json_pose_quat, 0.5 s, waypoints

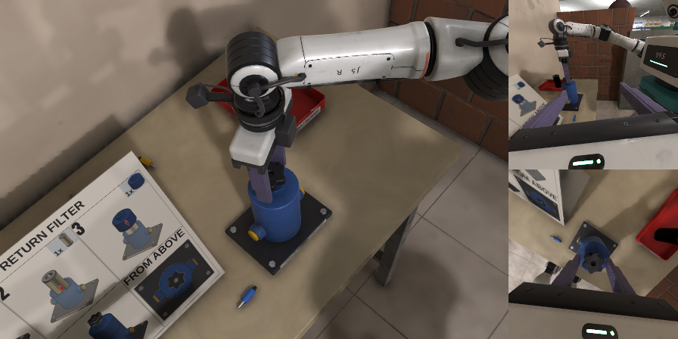R 577 -131 1029, 0 0 -100, 26 -97 0, 62. L 445 182 1128, -7 -98 -20, -99 5 11, 128. Camera 305 171 1695, 38 -38 -84, -81 -57 -12
{"right": {"position": [0.577, -0.131, 1.029], "rotation": [0.001, 0.991, 0.132, -0.001], "gripper": 0.062}, "left": {"position": [0.445, 0.182, 1.128], "rotation": [0.488, 0.558, -0.537, 0.403], "gripper": 0.128}}

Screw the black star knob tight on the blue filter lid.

{"right": {"position": [0.577, -0.131, 1.028], "rotation": [-0.001, 0.777, 0.629, 0.001]}}
